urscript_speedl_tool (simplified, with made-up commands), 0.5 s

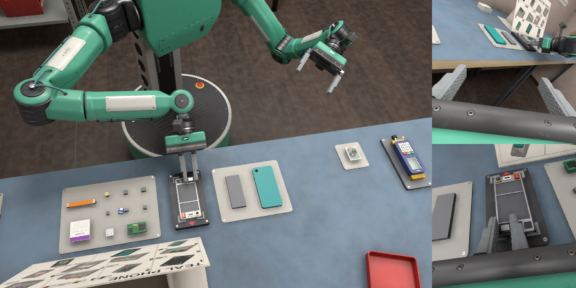R -57 899 507, 15 56 -81, -98 0 -18, 18. L 328 841 831, -52 19 -83, -83 -34 45, 110. Base. Camera 1755, 1 82 57, 100 -2 0

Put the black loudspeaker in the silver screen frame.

right: speedl(in_tool([-0.001, 0.002, 0.002, 0.00, 0.00, 0.00]), a=5)
right: rq_move(179)
left: speedl(in_tool([0.000, 0.000, 0.000, 0.00, 0.00, 0.00]), a=5)
left: rq_move(0)
set_base([0.000, 0.000, 0.000])
